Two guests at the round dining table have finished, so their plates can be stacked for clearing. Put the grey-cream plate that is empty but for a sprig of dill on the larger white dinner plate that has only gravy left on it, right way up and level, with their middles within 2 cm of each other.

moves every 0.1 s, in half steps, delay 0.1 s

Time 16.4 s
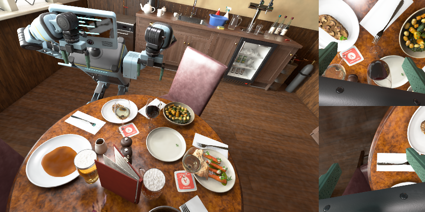C541 R404613441500600501599500489110e339594461 L504608431500600500599500488110e525578501

hold
R500496500 L500496500
R500486502e500488504 L500486502e508494497
R500474504e501474506 L500474504e512484499
R500464504498500500500e501462510 L500464504498500500500e512470499
R500456502e503458510 L500456502e508464499
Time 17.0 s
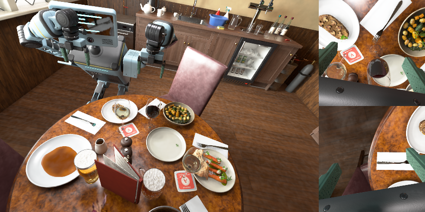C541 R404607442500600500599500489110e339588462 L504603432500600499599500488110e526575501

R500446500e507452513 L500448500e502458496
R502448500e507454513 L500448500e500458498
R500456500e505458510 L500456500e500458500
R500460500e501460508 L500460500e500460500
R500460498e503458510 L500460498e500460500
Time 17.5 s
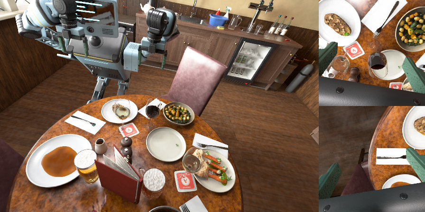C541 R404594442500600500599500489110e341576465 L504590432500600499599500488110e527563500

R500462500e501460508 L500462500e500460500
R500462500e501460508 L500462500e500460500
R500458500e503458510 L500458498e500460500
R500458498e503458510 L500458498e498460498
R500460498e503458508 L500458500e498460500
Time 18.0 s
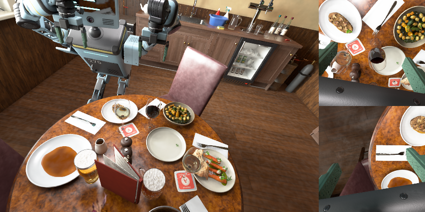C541 R404583442500600500599500489110e342565468 L504579432500600499599500488110e526552500

R500460498e503460508 L500460500e500462500
R500458500e503458508 L500460498e500462498
R500460500e503458508 L500460498e498462498
R500462500e503460508 L500462500e498462500
R500462498e505462508 L500462500e500464498
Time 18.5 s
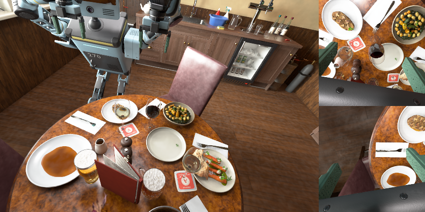C541 R404572442500600500599500489110e342554470 L504568431500600499599500488110e526542500

R500462498e505460506 L500462498e500464496
R500468498e500464504 L500468498e502466498
R500480498502500500500e498472502 L500480498e504474498
R500492498e498486500 L500492498502500500500e504488496
hold
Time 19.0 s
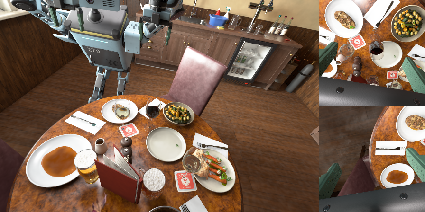C541 R404565441500600501599500489110e342546471 L504561431500600500599500488110e527534499

hold
hold
hold
hold
L502500500
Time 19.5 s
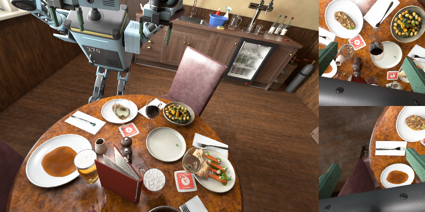C541 R404565441500600501599500489110e342546471 L504561431500600500599500488110e526535499

L508498501498500500500
L517498504
L527498505496500500500
L537498506496500500500e512504521
L545498509494502501500e515504527
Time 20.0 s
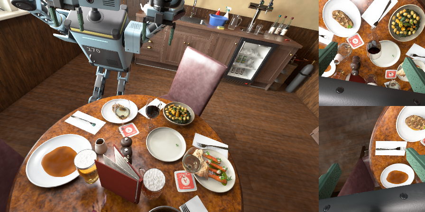C541 R404565441500600501599500489110e342546471 L510561432499600497599500488110e529536501

L554498513494502501500e521510530
L564502515492502503500e525516532
L572506519492502503500e528520535
L577510520492504501500e530524537
L579514522492506501500e532526539
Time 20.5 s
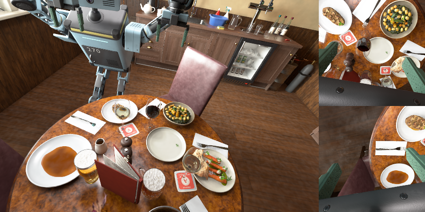C541 R404565441500600501599500489110e343546471 L527562436497600490599501485110e536541510

L581522526492506503500e532532539
L583530528492508503500e534538539
L583538528492510503500e536544534
L579546524494512503500e533548531
L575556522494516503500e531552527
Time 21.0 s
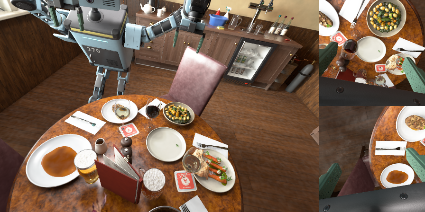C541 R404565441500600501599500489110e342546471 L549571443493598484597503477110e546552520

L568562519494518503500e531556523
L560568514494520503500e530560517
L551574507496524502500e527562507
L542578500496528502500
L531582493496530500500e520562496
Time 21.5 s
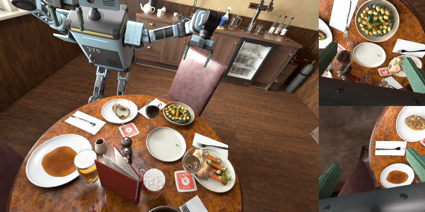C541 R404565441500600501599500489110e342546471 L565590446485597481590505456110e553568524

R500500500 L519580486496532498500e517560488
L508578477496534498500e512558485
L501574470496536496500e510556477
L492568465496538496500e507552469
L486560459495540494500e504544461
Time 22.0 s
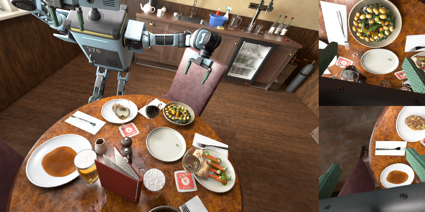C541 R404565441500600501599500489110e343546471 L567611439481596482571501429110e557584519

L479554454495542492500e500538462
L475546452495542490500e500530458
L471538451495540490500e496526458
L469528451493540489500
L469522453493538487500
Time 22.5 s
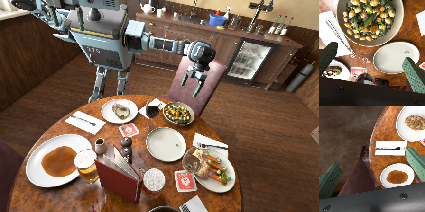C541 R404565441500600501599500489110e343546471 L560623426482597485538492408110e556592507

Re502500500 L469514453495538486500e490508459
L471508457495536486500e490500461
L471500453494538485500e490498459
L472500459497532486500e490498463
L479498468497526488500e493496473
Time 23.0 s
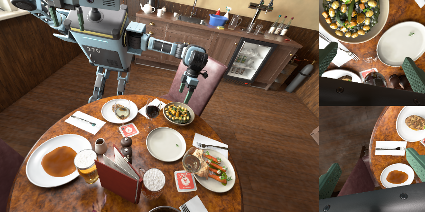C541 R404565441500600501599500489110e343546471 L552625415490598485505485401110e553593497

L483494472495522488500e494494477
L485494475497520488500e494494481
L486494479497516490500e494494483
L490494485497512492500e497496488
L493496489498510496500e499496492
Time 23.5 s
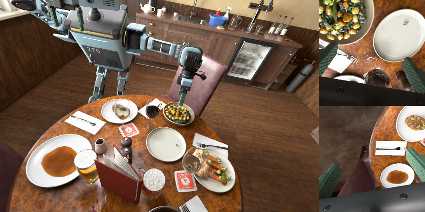C541 R404565441500600501599500489110e343546471 L548623408496598483486483402110e551592492

L495498494500506498500e497496494
hold
L500500500
hold
hold
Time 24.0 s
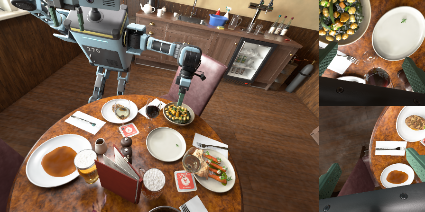C541 R404565441500600501599500489110e343546471 L548623408497599483484483403110e551591491

L498506498500500500460
L497514494500500500460
L495526488500500500460
L490538485500500500460
L488552479500502500460
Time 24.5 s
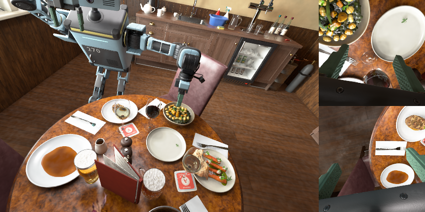C541 R404565441500600501599500489110e342546471 L547628405497599483484483403061e550592490

L485562475500502500465
L485570475
L488572477
L488572481498502498500
L490568485
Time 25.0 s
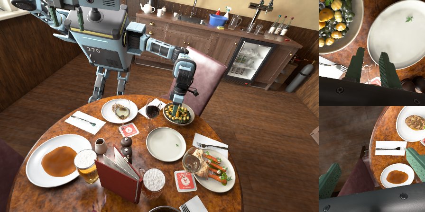C541 R404565441500600501599500489110e342546471 L543647399497599483482483403026e548597486

L495558490
L497546494e498502496
L498530496e498502496
L500516498e500504500
L500510500
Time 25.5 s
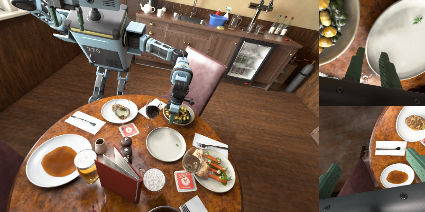C541 R404565441500600501599500489110e343546471 L542658397498598483482483403026e547599484

hold
hold
hold
L500522496
L501544492
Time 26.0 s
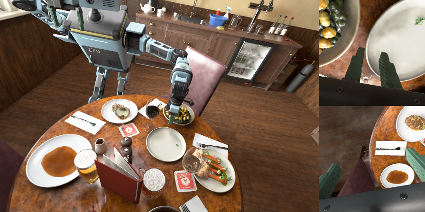C541 R404565441500600501599500489110e343546471 L542660397498598482482482403026e547600484

L501554494
L500550496
L500538498
L500526498498500502500
L497514490490500503500
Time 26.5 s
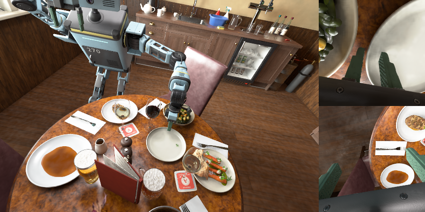C541 R404565441500600501599500489110e343546471 L542671396497598482482482403026e546603482

L496502482480500504500
L496498480476500504500
L496498480474500505489
L496500482474500505500
L498502484476500504500
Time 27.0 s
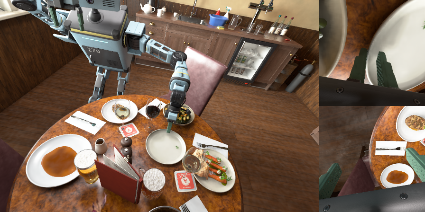C541 R404565441500600501599500489110e343546471 L541672391493592462483462409015e548604487

L497506492486500503500
L500510498
L500512500
L500510502
hold
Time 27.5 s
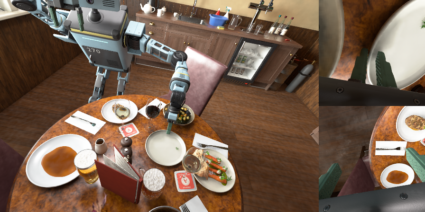C541 R404565441500600501599500489110e343546471 L541673390492590456484456412015e549604488

hold
L500508502
L500510504502500500485
hold
hold
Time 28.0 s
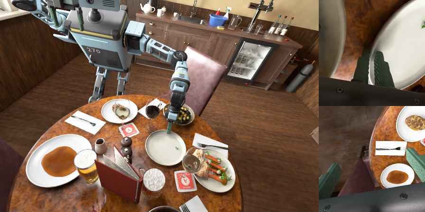C541 R404565442500600501599500489110e343546471 L541673390492589456483455412010e549604489

hold
hold
hold
L500508504504500500500
L500496502500500502500
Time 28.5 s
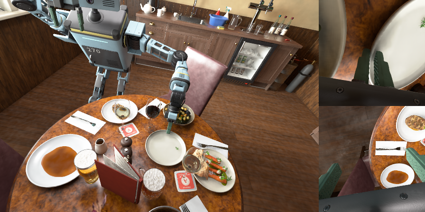C541 R404565441500600501599500489110e343546471 L541673390492589454483453413009e550604490

L500484502494500503500
L500472500488500503500
L498468498486498503500
L497462494482500504500
L497462494482500504500
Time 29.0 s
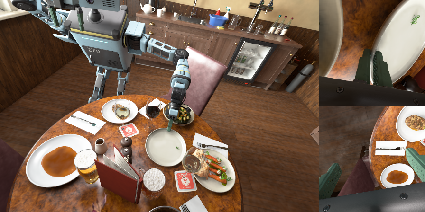C541 R404565441500600501599500489110e343546471 L541667390490582444485443419007e552602495

L499464492480500504500
L501466490480500502500
L514478495485496488500
L523490492485492475509
L527496491485490471500
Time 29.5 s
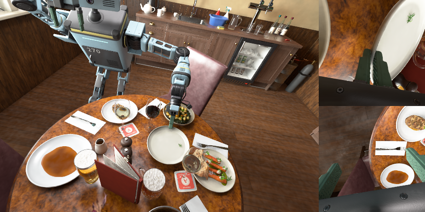C541 R404565441500600501599500489110e343546471 L544661388498575434482435426007e553601499

L529498491487490471500
L529498491487490469506
L529500491487490469500e497500492
L529500489485490469500
L529498485483490470500
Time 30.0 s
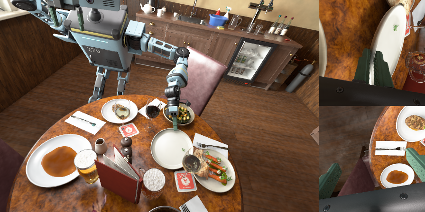C541 R404565441500600501599500489110e343546471 L552660385525563426470432432009e553601497

L529502487483488470500
L527498485483488474500
L515498490488494483500
L506496497
hold
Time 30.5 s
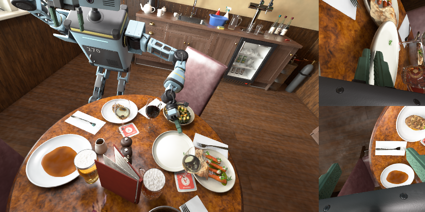C541 R404565441500600501599500489110e343546471 L557660382540549423463432437009e551605494

hold
L500496500494500503490
L498492498488500505500
L496490498483500510500
L498486498479500512500
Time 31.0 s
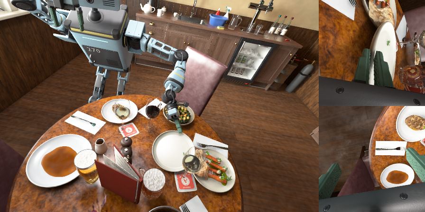C541 R404565441500600501599500489110e343546471 L557660382539546420465427442009e552605495

L500486498481500510500
L498486498485500508500
L496484502488500505500
L497480506492500505500
L497476510492500503500
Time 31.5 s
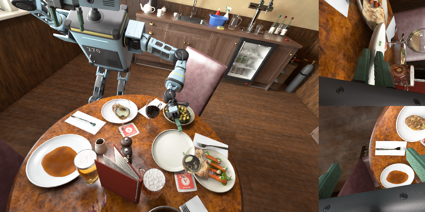C541 R404565441500600501599500489110e343546471 L556656382536539415470419450010e553604498

L495470515490500503500
L494472517490500505500
L492474515492500505500
L495480511494500503500
L497486506
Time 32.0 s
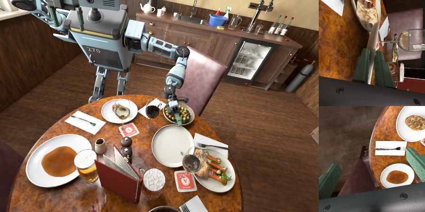C541 R404565441500600501599500489110e343546471 L555650386535536413472416454011e554601502

L498492504496500500500
hold
L500496500
hold
hold
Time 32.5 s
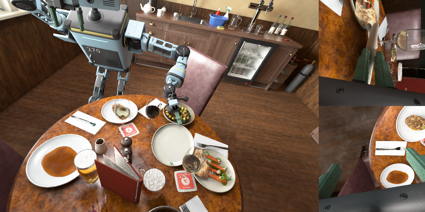C541 R404565441500600501599500489110e343546471 L555649386535535413472415454010e555600503

hold
hold
L498496500
hold
hold
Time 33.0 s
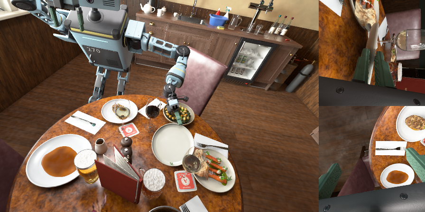C541 R404565441500600501599500489110e343546471 L555649386535535413472415454010e555600503

hold
L500506502500500500506
L502516504506498497500
L503524508514496495500
L503526508519496494500
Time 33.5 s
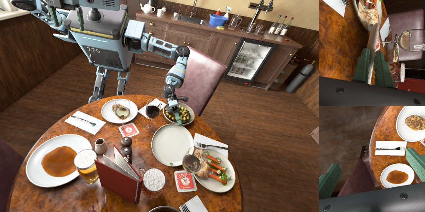C541 R404565441500600501599500489110e343546471 L555652387537539416472418450010e554601502

L503526506522500496500
L503528506524502498506
L499526506526504499500
L496520504524504503497
L498510502
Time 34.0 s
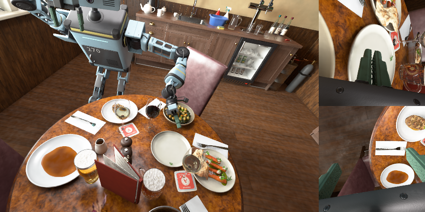C541 R404565441500600501599500489110e343546471 L555659389536556426470432433000e554602500

hold
hold
hold
L502500498513508507526
L502498496523514512500
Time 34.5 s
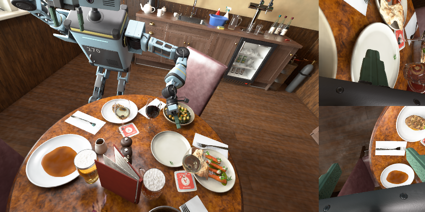C541 R404565441500600501599500489110e343546471 L555660389533561428470435431001e554601500

L504496496526516513500
L502500498528518515500
L504500498528518515500
L502500496528518515500
L500502496528518515500
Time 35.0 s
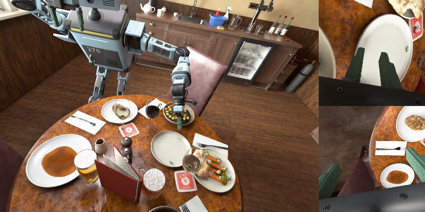C541 R404565441500600501599500489110e343546471 L556659388513581442466449421026e552601496

L500506498528518515500
L502506500528518515500
L504506500530518515500
L504508500528518515500
L502508500526518513500
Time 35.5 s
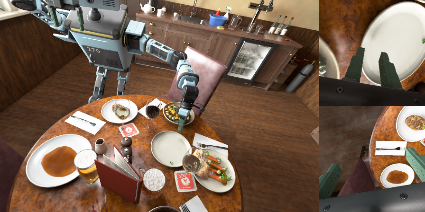C541 R404565441500600501599500489110e343546471 L556661388491593465459465416026e546603482

L500504500517510508500
hold
L500500500500500500500
hold
hold
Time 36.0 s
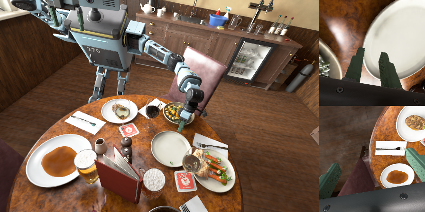C541 R404565441500600501599500489110e343546471 L556661388485595473456469416026e542604477

hold
hold
L502500502
hold
hold
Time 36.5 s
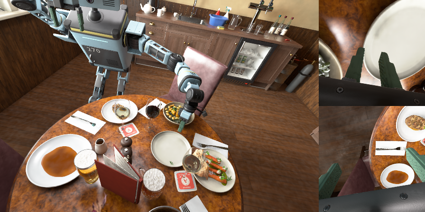C541 R404565441500600501599500489110e343546471 L556662388486595473456469416026e542604477

hold
L496514500
L494530501
L496542498
L498546498
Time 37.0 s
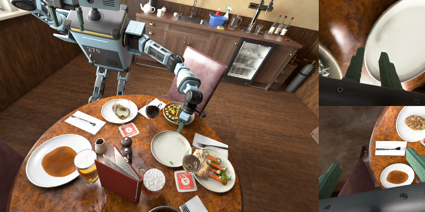C541 R404565441500600501599500489110e343546471 L555667388486595473456469416026e542606477

L500538498
L500526498
L497514494492500503500
L495504490487500507497
L495498492485500508500
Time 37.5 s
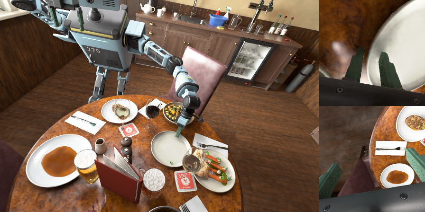C541 R404565441500600501599500489110e343546471 L555673387483593468457464417023e541609477

L495498492485500508497
L500504498490500505500
L500510500496500502497
L500512500
L498514500
